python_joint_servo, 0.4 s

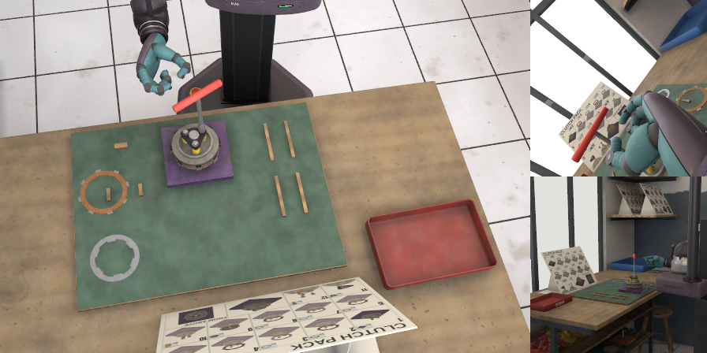R joints 110 69 54 132 93 40 -100, 425 -141 1036, 66 75 -1, 75 -66 2, 11, tips 17 28 106, 17 66 108, 6 43 74, -10 40 66, -22 39 60. Torso joints 707. Base. Camera 1056 -9 1949, -42 4 -90, 0 100 4
arm.servo_j([1.916, 1.213, 0.950, 2.312, 1.624, 0.705, -1.749])
arm.gripper.move(0.011)
arm.move_thumb(0.017, 0.028, 0.106)
arm.move_index(0.017, 0.066, 0.108)
arm.move_middle(0.006, 0.043, 0.074)
arm.move_ring(-0.010, 0.040, 0.066)
arm.move_little(-0.022, 0.039, 0.060)
torso.move(0.707)
base.move(0.000, 0.000, 0.000)

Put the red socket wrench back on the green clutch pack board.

arm.servo_j([1.778, 1.230, 0.892, 2.341, 1.870, 0.791, -1.960])
arm.gripper.move(0.012)
arm.move_little(-0.021, 0.038, 0.060)
